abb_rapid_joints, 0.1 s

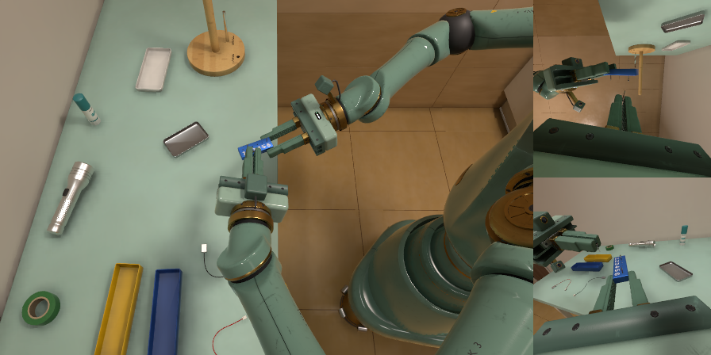R joints 70 -1 -86 87 11 -30 -114, 485 260 137, 44 88 -20, 90 -44 1, 23. L joints 56 95 -69 117 3 31 43, 471 323 194, 64 -74 -19, 76 60 23, 4. Torso joints 302. Camera 232 554 748, 31 -34 -89, -75 -66 -1
T_ROB_R: MoveAbsJ [69.8,-0.7,-86.1,86.7,11.1,-30.2,-113.5], vmax, fine, tool0;
T_ROB_R: g_MoveTo 23.2;
T_ROB_L: MoveAbsJ [55.9,95.5,-69.2,116.6,3.5,31.1,43.2], vmax, fine, tool0;
T_ROB_L: g_MoveTo 3.8;
Set_torso [302.4];

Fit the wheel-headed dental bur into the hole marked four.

T_ROB_R: MoveAbsJ [69.7,-0.7,-86.0,86.7,11.0,-30.1,-113.5], vmax, fine, tool0;
T_ROB_R: g_MoveTo 0.2;
T_ROB_L: MoveAbsJ [56.2,93.4,-72.7,116.9,17.6,32.5,38.4], vmax, fine, tool0;
T_ROB_L: g_MoveTo 0.1;
